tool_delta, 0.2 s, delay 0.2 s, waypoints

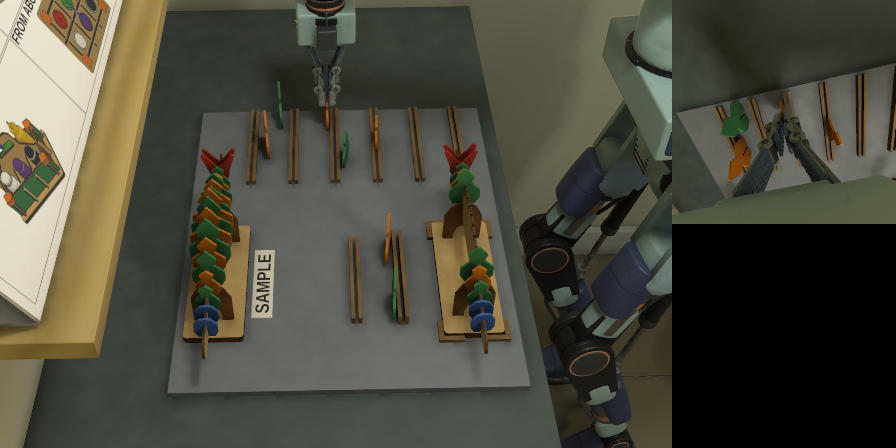R -25 1014 1297, 0 100 0, 100 0 6, 3. Base. Camera 1097, -1 72 70, 100 1 0

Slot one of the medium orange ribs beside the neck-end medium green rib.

R500500489500499499497 B500500500
